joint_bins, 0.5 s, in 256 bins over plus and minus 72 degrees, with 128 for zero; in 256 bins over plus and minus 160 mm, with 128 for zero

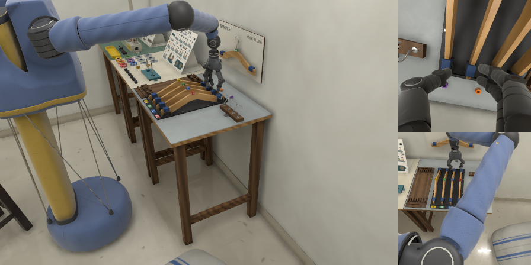R joints 100 26 -115 82 -71 11 45, 885 -163 907, 0 1 -100, -20 98 1, 57, tips 0 -40 176, 15 40 179, -15 39 178. Torso joints 712. Base. Camera 152 -1672 1651, 32 78 -54, 91 -40 -4

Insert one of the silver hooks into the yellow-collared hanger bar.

138 136 116 132 133 135 56 94 128 128 128 128 128 128 128 128 128 128 128 128 128
